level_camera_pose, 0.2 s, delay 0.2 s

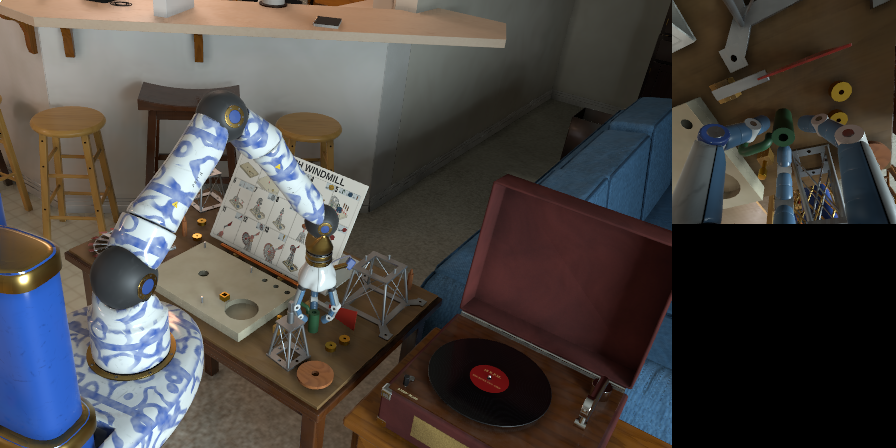R 28 948 1192, 0 100 -1, 5 -1 -100, 37, tips 0 -27 146, 23 13 147, -23 14 147. Base. Camera 1009, 4 51 86, 100 -8 0
R507737548500600499505499400037t500500500i500500500m500500500 B500500500

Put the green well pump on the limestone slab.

R507738548500600500505500400036t500502500i498499500m502499500
